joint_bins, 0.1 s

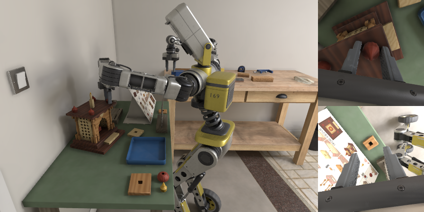R joints 143 62 -123 111 -63 97 127, 370 -294 308, 0 0 -100, -99 -12 0, 42. L joints 110 43 -106 88 -76 88 109, 494 229 219, 0 0 -100, -91 41 0, 34. Torso joints 366. Base. Camera -297 997 633, 47 -79 -39, -86 -51 0

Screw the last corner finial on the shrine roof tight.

128 128 128 128 128 128 128 98 133 127 122 128 132 125 173 78 128 128 128 128
